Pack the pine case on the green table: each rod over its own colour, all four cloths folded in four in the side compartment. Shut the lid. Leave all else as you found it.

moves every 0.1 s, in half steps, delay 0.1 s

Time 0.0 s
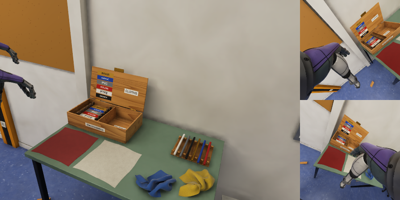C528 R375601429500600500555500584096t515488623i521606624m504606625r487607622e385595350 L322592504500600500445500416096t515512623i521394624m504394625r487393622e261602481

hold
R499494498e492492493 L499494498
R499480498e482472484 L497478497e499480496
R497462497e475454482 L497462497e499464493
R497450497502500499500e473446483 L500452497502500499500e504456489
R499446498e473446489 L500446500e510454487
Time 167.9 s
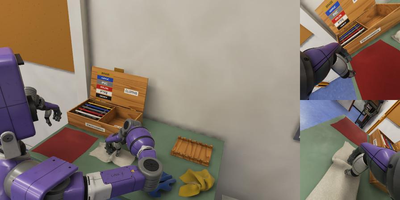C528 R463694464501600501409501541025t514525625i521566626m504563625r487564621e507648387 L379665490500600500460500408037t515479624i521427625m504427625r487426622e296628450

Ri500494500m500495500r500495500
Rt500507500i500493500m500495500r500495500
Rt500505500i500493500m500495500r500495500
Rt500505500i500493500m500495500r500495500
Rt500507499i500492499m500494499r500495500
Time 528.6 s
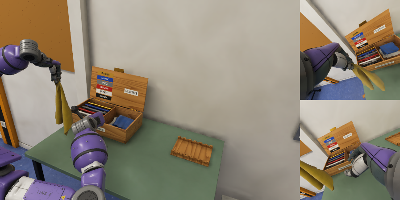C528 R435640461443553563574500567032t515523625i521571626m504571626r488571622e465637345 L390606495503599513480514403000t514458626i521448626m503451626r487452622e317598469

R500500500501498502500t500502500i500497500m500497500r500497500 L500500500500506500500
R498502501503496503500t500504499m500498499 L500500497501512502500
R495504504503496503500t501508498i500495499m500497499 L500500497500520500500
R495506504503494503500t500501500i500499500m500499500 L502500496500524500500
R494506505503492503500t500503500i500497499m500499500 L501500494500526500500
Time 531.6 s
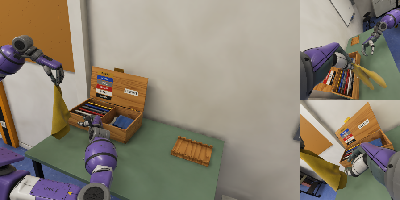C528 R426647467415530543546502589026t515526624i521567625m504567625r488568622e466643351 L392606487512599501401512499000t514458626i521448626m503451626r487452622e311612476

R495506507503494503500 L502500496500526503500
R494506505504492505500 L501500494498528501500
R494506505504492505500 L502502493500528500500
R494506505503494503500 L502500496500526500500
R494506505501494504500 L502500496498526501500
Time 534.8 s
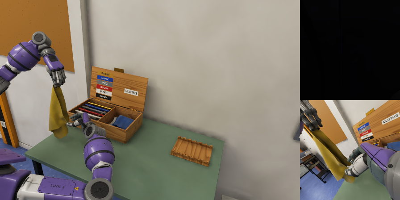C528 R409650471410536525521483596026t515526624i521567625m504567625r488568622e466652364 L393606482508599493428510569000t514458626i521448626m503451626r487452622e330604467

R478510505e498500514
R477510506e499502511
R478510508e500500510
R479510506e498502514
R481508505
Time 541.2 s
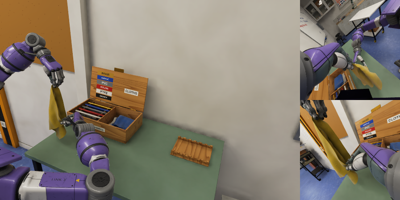C528 R400653473415546527521484596000t514539626i522551626m504549626r487547622e467647369 L391607483508600495416510553000t514458626i521448626m503451626r487452622e321607472

R505490496497504490500 L490504503500480500500
R505490496496504488500 L490504503500480500500
R505492496496502488500 L490504503500480500500
R503492497497502490500 L490504503499480498500
R503490497497502490500 L490506503499480498500
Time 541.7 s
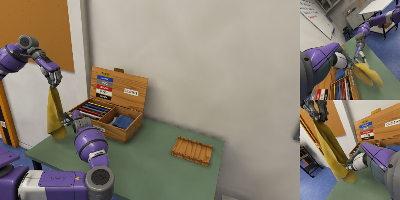C528 R401651472421555527522485596000t514539626i522551626m504549626r487547622e467644369 L388608484510599497407510536000t514458626i521448626m503451626r487453622e312610475

R505490496495504491500 L488506502498480501500
R502490496497502490500 L488504502498482501500
R502492496497502490500 L488502502500482500500
R503490497497502490500 L490504503500482500500e469496499
R502490499495502491500 L490504503500484500500e470494498
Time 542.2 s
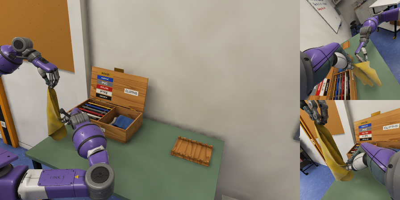C528 R402649471427563527523486596000t514539626i522551626m504549626r487547622e467641370 L385609484510599498402510519000t514458626i521448626m503451626r487452622e305612476

R502492499497502493500 L488504502500484500500e474502500
R502492499498502491500 L490506500500484500500
R500492497498502491500 L490506503500486500500
R500492497497502493500 L490506503500488500500
R502492499497502493500 L490504503500486500500
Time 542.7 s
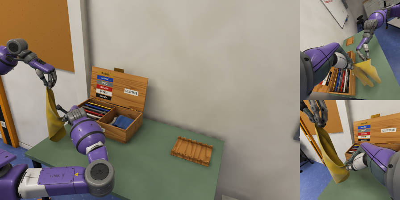C528 R403647470433569527524487596000t514539626i522551626m504549626r487547622e467638372 L382611485510599499401510505000t514458626i521448626m503451626r487452622e298612476

R502490499498502491500 L491504502500486500500
R500492497498502491500 L490504500500488500500
R499492498497502493500e499482506 L488504502500488500500
R499492498497502493500e499484506 L490504500500488500500
R500492500497502493500 L490504500501488502500
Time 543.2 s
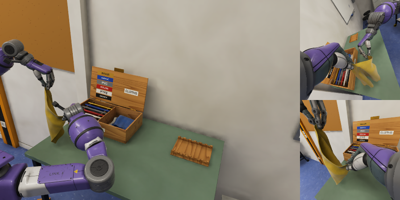C528 R403644470439575526525487596000t514539626i522551626m504549626r487547622e467635373 L379612486510599501401510493000t514458626i521448626m503451626r487452622e294612476

R502492499498502491500 L491504502501488502500
R500490497498502491500 L491506502498488501500
R499492498497502493500 L488506502498488501500
R499492498497500493500 L488504502500488500500
R499492498497500493500 L491504502500488500500
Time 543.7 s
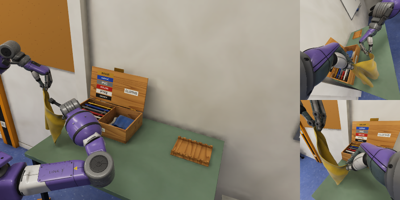C528 R404643470445579525526488596000t514539626i522551626m504549626r487547622e466632376 L377613486509600501402509481000t514458626i521448626m503451626r487452622e290612476

R500492497498502491500 L491504502500486500500
R502492499498502491500 L488504502500486500500
R500490500497502493500 L488506502500488500500
R499492498495502491500 L490506500500488500500
R499492498495502491500 L491506502500488500500
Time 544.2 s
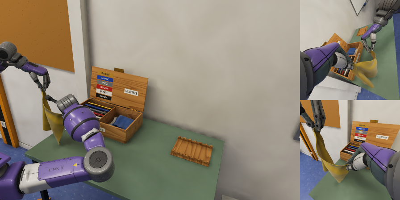C528 R404640469451584523526489596000t514539626i522551626m504549626r487547622e466630378 L374615486509600503405509470000t514458626i521448626m503451626r487452622e286612475

R499492498497502493500 L490506500501488502500
R499492498497502493500 L490506500500488503500
R499492498498502491500 L490504503498488501500
R500492500498502491500 L490504503500488500500
R500492500497500493500 L490506500500486500500
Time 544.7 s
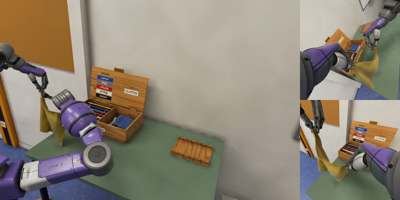C528 R404638469458588522527489596000t514539626i522551626m504549626r487547622e465627381 L371616487508600503409509459000t514458626i521448626m503451626r487452622e284612475

R499490498497500493500 L490506500500488500500
R499490498498502491500 L490506500500488500500e488494494
R499492498498502491500 L490504500500488500500
R499492498495502491500 L490504500500488500500
R499492498495502491500 L490506500500488500500
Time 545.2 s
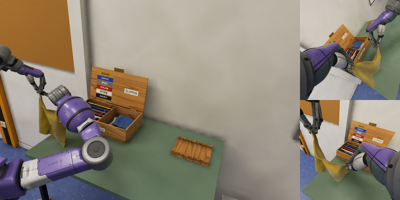C528 R404636468465592520528490596000t514539626i522551626m504549626r487547622e463623384 L368618487508600504415509449000t514458626i521448626m503451626r487453622e280611473

R499490498497502493500 L490506500500488500500
R497490500498502491500 L490506500498488501500
R497492500498502491500 L490506500498488501500
R499492498495502491500 L491506502501486502500
R499490498495502491500 L493506501501488502500
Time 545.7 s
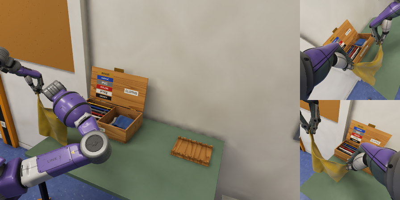C528 R404634468473595518529490595000t514539626i522551626m504549626r487547622e462620387 L366619487507600505421508439000t514458626i521448626m503451626r487452622e278611473

R497490500495502491500 L492506499500488500500
R497492500498502491500 L490506500500488500500
R497492500498502491500 L490506500500488500500
R499492498495502491500 L492506499500488500500
R499492498495502491500 L490506500498488501500
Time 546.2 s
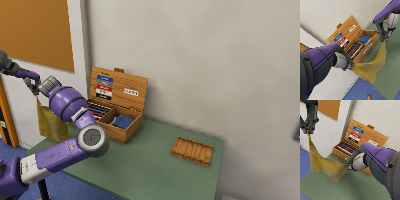C528 R404632467481597515530491595000t514539626i522551626m504549626r487547622e459616391 L363621487506600506428508431000t514458626i521448626m503451626r487452622e277611472

R497492500497502493500 L490508500498488501500
R500490500497502493500e491480505 L490508500500488500500
R499492498498502491500 L490506500500488500500
R497492500497502490500 L490504500500488500500
R497492500495502491500 L492506499500488500500
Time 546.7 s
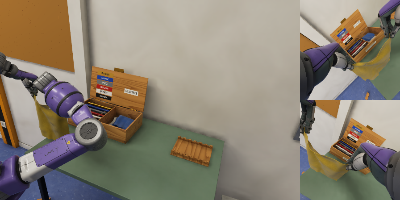C528 R404630467489599512531492595000t514539626i522551626m504549626r487547622e457611393 L361623487505600506437507423000t514458626i521448626m503451626r487452622e275611472

R497490500497502493500 L492506499500488500500
R499490498498502491500 L490506500500488500500e496492495
R499492498497500490500 L490506500498488501500e496492495
R497492500495500491500 L490508500498488501500
R497492500497502493500 L491506502501488502500
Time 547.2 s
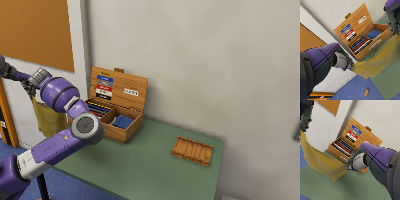C528 R403627467498600509531492595000t514539626i522551626m504549626r487547622e454607396 L358625487504600506446507416000t514458626i521448626m503451626r487452622e274610471

R499492498497502493500 L493504501501488502500
L496504498
R500498500 L499502498500498500500
hold
hold
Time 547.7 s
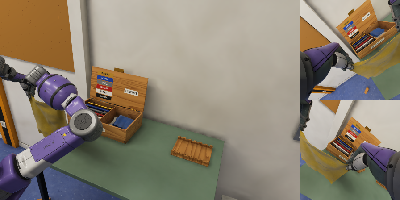C528 R403626466502600507532493595000t514540626i522551626m504549626r487547622e452605397 L357626487503600506452507413000t514458626i521448626m503451626r487452622e274610471

hold
hold
hold
hold
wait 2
R499508498 L497506500
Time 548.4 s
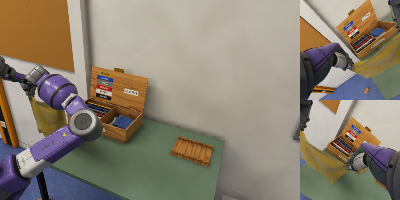C528 R403626467502600507532493595000t514540626i522551626m504549626r487547622e452605397 L357626487503600506452507413000t514458626i521448626m503451626r487452622e274610471

R497516497 L493516498
R496524495 L487524497
R496528495 L486530498
R497532500500502497500 L488534502499500498500
R501530507 L493532508
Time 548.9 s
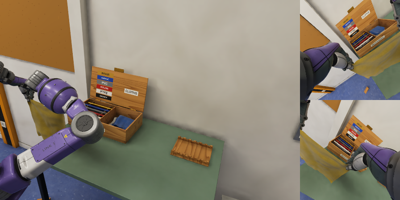C528 R402631466502600507532493594000t514540626i522551626m504549626r487547622e453607397 L354631487503600506452507413000t514458626i521448626m503451626r487452622e271612470

R505526516 L501526520502498499500
R512522524503500500500 L509520527
R513516528 L513516528
R514514530 L513516528502500499500
R514516530502500499500e501506504 L512516531e503506503
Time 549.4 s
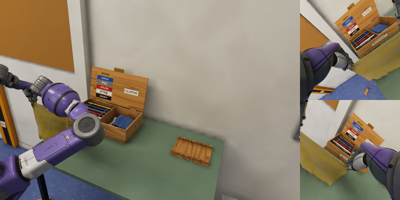C528 R404637471503600508533491594000t514540626i522551626m504549626r487547622e453611399 L356637493504600507452508412000t514458626i521448626m503451626r487453622e270617471

R515516529 L511516530502500499500
R515518529504500499500 L511516530504500499500
R514520530 L513520528
R511522527504500499500 L513522528503500497500
R512522524 L511524527503500497500
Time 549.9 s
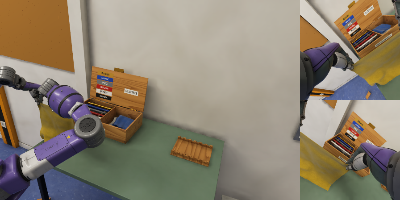C528 R408642479504599510533489594000t514540626i522551626m504549626r487547622e453614401 L359642501505599509452510413000t514458626i521448626m503451626r487453622e272619473

R512524524504500499500 L509526524504500499500
R512526524506500498500 L510526522504500499500
R510528522 L509524524505500496500
R510526522503500497500 L509526524
R510526522504498499500 L508526522503500497500
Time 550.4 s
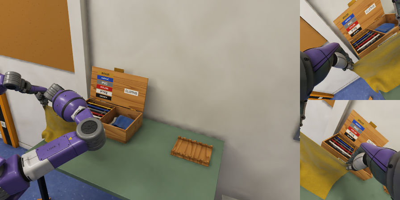C528 R411649486505599513533486593000t514540626i522551626m504549626r487547622e454618403 L362649507507599512452514413000t514458626i521448626m503451626r487453622e273623474

R512526521504498499500 L510528522504500499500
R511528520504500499500 L510528522506500498500
R511528520506500498500e500510503 L508528519505500496500e500510503
R508530519506500498500 L505528519505500496500
R508530517506500498500 L507530518506500498500
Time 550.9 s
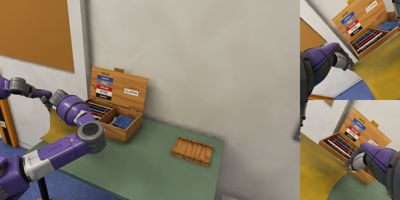C528 R414656492506598518532481593000t514539626i522551626m504549626r487547622e454622404 L365656513509598516453518414000t514458626i521448626m503451626r487453622e274627475

R508532517506500498500 L507532518506500498500
R510530515506500498500 L507530518505500496500
R507524512504500499500 L506526513505500496500
R505516509504500499500 L502518509
R502510506 L501510504
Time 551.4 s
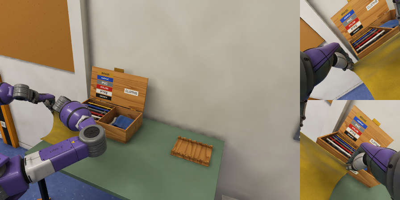C528 R416664496508597522531477592000t514539626i522551626m504549626r487547622e454627405 L367664518512597520453523415000t514458626i521448626m503451626r487453622e275631476

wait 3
R502500499
hold
hold
R500506497502500499500 L499506498503500500500
R499512493 L501512494504500499500
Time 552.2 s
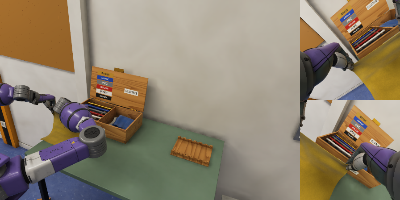C528 R416665497508597523531476592000t514539626i522551626m504549626r487547622e454628405 L367665518512597520453524415000t514458626i521448626m503451626r487453622e275632476

R497520487504500499500 L498520488506498498500
R497524484506500498500 L497524484507498497500
R494524479506500498500 L494524479507500497500
R490520475506500498500 L491520476505500496500
R487516474506500498500e508504488 L488516476503500497500e481504492
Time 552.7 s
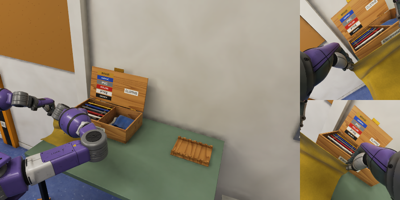C528 R415670493509596527531471591000t514539626i522551626m504549626r487547622e456632403 L366670515514596526454530416000t514458626i521448626m503451626r487453622e272636475

R489514473504500499500 L489516473504500499500e485504494
R490516475504500499500 L489516473506500498500e484508493
R490520475504500499500 L488520476505500496500
R490518478506500498500 L490520478503500497500
R490522478 L490522478504500499500
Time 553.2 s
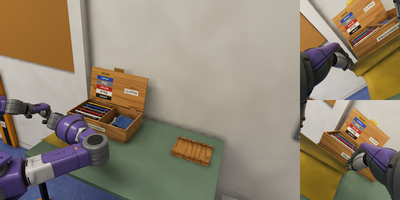C528 R412674487511594532531466589000t514539626i522551626m504549626r487547622e458634400 L363674508517594531455535418000t514458626i521448626m503451626r487453622e268638473

R491522479503500497500 L490520478504500499500
R491522479504500499500 L491522479503500497500
R491522479504500499500 L492524481503500497500
R491524479504500499500 L489526480503500497500
R492524481503500497500 L489524480504500499500
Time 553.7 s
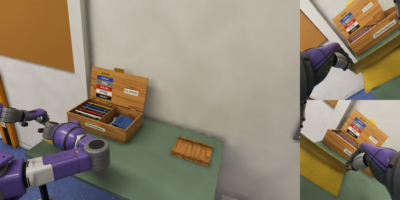C528 R409680481512593536530462587000t514539626i522551626m504549626r487547622e459638399 L361680502518592534456538419000t514458626i521448626m503451626r487453622e265642472

R492524481503500497500 L492524481504500499500
R492524481504500499500 L493526482503500497500
R492526481504500499500 L492526483503500497500
R493526482503500497500e500514500 L492526483504500499500e495512497
R492526483e500512500 L492526483e496512498
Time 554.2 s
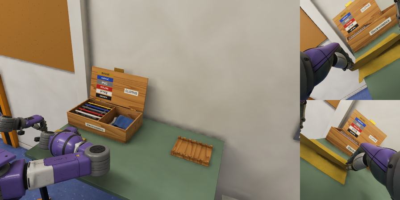C528 R407686476514591540530458586000t514539626i522550626m504549626r487547622e459644397 L359686498520591537457542420000t514458626i521448626m503451626r487453622e263647470

R494522487502500499500e499512498 L494520487502500499500e496512498
R495514491503500500500 L495514491502500499500e495508497
R498508494 L498508494e499504498
Le497502500
hold
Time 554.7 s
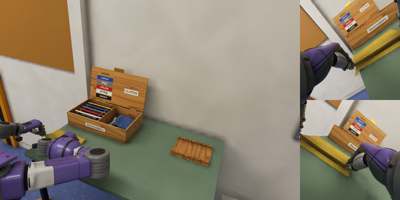C528 R406691473514590541529456585000t514539626i522550626m504549626r487547622e459647397 L357691495521590539457544421000t514458626i521448626m503451626r487453622e262649469

R501500502
hold
hold
R497500500m500495497 L499500498t502484495i500511496m501504498
R497500500502500499500t501511497i499496498m500500498r500504500 L499500496499502498500t502491497i500505498m501500499r500496500
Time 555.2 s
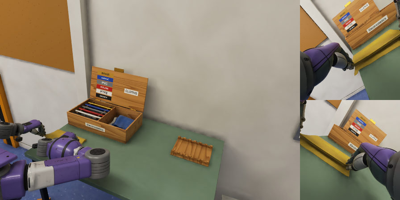C528 R406691473514590541529456585000t514539626i522550626m504549626r487547622e459647397 L357691494521590539457544421000t514458626i521448626m503451626r487453622e262649469

Rt501499499i500507500m500510499r499514501 Lt501504499i500494500m501490500r500486501
Rt501490499i499513501m500515500r500516500 Lt500514499i499487501m501487500r500485500
Rt501488498i500515499m500515500r501510500 Lt501514498i499488499m500488499r501490500
Rm500509500r501507499 Lt500512499i500490499m500491499r500493499
Rt500495499i500505499 Lt500505499i500496499
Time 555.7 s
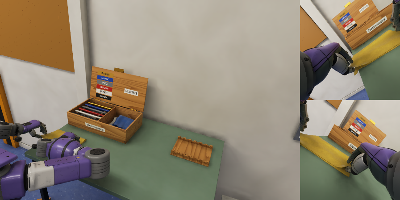C528 R406691473514590542529456585018t515531624i521563626m504564626r488562622e459647398 L357691494522590538457544421017t515469624i521437626m504438625r488438622e261649469

Rt500499500i500501500 Lt500501500
hold
hold
R497498497t500498500i500501500m500502500r500502500 L497496497498500501500t500502500i500498500m500498500r500498500
R497494493 L497492493
R494488487 L494488489497502503500
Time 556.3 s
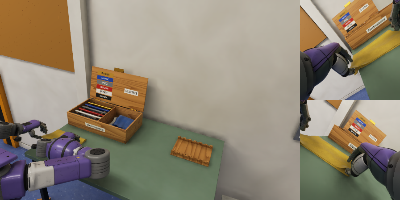C528 R405691472514590542529456585024t515527624i521566625m504567625r488566621e459647398 L357691493521590538457543421024t515473624i521433625m504433625r487434621e261649469

R495484484497498500500i500501500 L493484488495502504500
R495476484496498501500 L490474488494506505500
R497470484494498502500 L488468492494510505500
R503460487491496502500 L483464501494520505500
R507456492490494503500e509460482 L479462509494528502500
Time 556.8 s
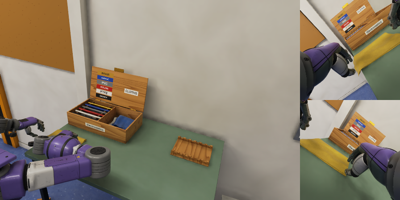C528 R404685468513591539528459587026t515526624i521567625m504568625r488567621e460644396 L354685490520593532450538422026t515474624i521432625m504432625r487433621e258645467

R505470496494494502500e509468485 L486472508497520500500e459488469
L495488504e484514487
Le499532496
Le501540494
R500498500 Le501538494
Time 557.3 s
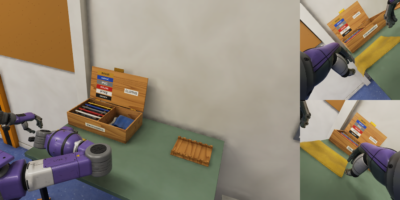C528 R405680467511593536526462589026t515526624i521567625m504568625r488567621e461639393 L352680492523593528441536428026t515474624i521432625m504432625r487433621e250644461

Le503536495
Le502542493
Le505542493
Le507544492
Le511546491
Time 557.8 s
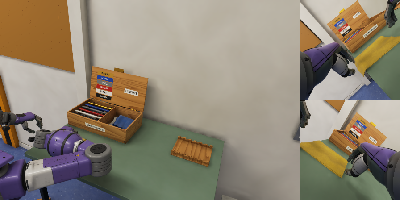C528 R405680467511593536526462589026t515526624i521567625m504568625r488567621e461638393 L352680492523593528441536428026t515474624i521432625m504432625r487433621e251655460

Le512550490
Le516554487
Le520558487
Le525562483
Le531568481
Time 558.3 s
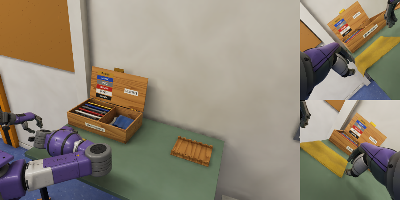C528 R405680467511593536526462589026t515526624i521567625m504568625r488567621e461638393 L352680492523593528441536428026t515474624i521432625m504432625r487433621e255669457

R500498500497500500500 L498500501500502500500t500504500i500496500m500496500r500496500e529560479
R507490499496496501500 L493498508502514496500t500509500i500491500m500491500r500490500e496524475
R513478497493492501500 L487496516505526493500
R516476497491492502500 L482496519505532491500
R517478499491492502500 L484500518505532491500
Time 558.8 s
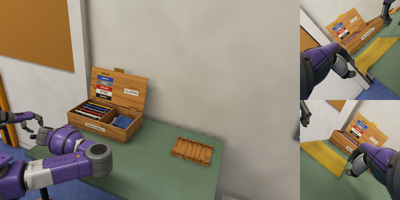C528 R407676467509594533523466591026t515526624i521567625m504568625r488567621e462636391 L350680494529592526433539437042t515482624i521424625m504424625r487424622e255678450

R517482499491492502500 L485502520507532489500
R517482499491490502500 L485502520506534488500
R517480499491490502500 L484502521506532488500
R516480497494492502500 L485502523506530488500
R517480499493492501500 L485504523507530487500
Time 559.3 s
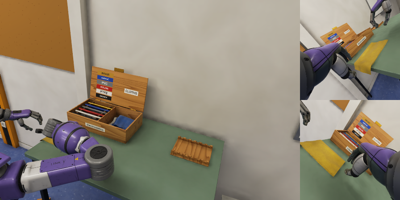C528 R411671466505597526515474595026t515526624i521567625m504568625r488567621e465632383 L347680499545587520422550461044t515483624i521423625m504423625r487423622e243665446

R517480499491490502500 L485506523506530485500t500503500i500497500m500497500r500497500
R517482499491490502500 L488510520505530483500t500507500i500493500m500493500r500493500
R516482500493492501500 L492512519503532482500
R516486500493492501500 L494516518502532480500
R513488500496492501500 L494520515502528480500
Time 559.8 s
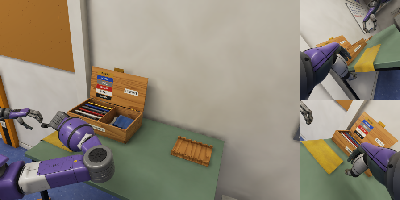C528 R415667466502598519508481598026t515526624i521567625m504568625r488567621e466629378 L344682504562578508424563486057t515489624i521417625m504417625r487416622e247673445

R512488498496494501500 L497524513501526479500
R512486498496494501500 L498528514498526478500
R513488500494492499500 L500528516497526477500
R513490500494492499500e501490492 L498530514497526477500
R513488500493492501500e499488496 L500530513498524478500
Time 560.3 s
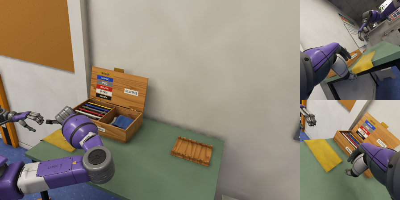C528 R419663465501599515501485599026t515526624i521567625m504568625r488567621e466628376 L344688507577563490437578503058t515490624i521417625m504417625r487416622e262686449

R513488500493492501500e501490494 L500530516498524478500
R511488501496492501500 L500528516498524478500
R511488501496494501500 L501528514498526478500
R510490500496494501500 L502524512498522481500
R507494499497496500500 L501516507498514488500
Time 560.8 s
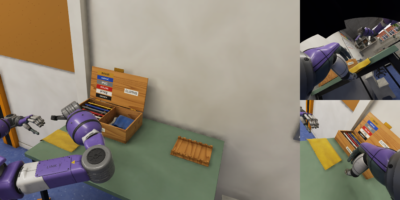C528 R422660465499600509494491599026t515526624i521567625m504568625r488567621e466626375 L344695510585544471458590514058t515490624i521417625m504417625r487416622e280685460

R504496499 L500508503499508496500
hold
R500500500
hold
L500502500
L507504497
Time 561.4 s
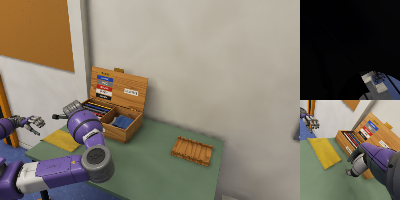C528 R423659465499600509493491599026t515526624i521567625m504568625r488567621e466625374 L344696511585541466462591515058t515490624i521417625m504417625r487416622e288682465

L518504493
L528506490500502500500
L533508486
L536510484500502500500
L539510484500502500500
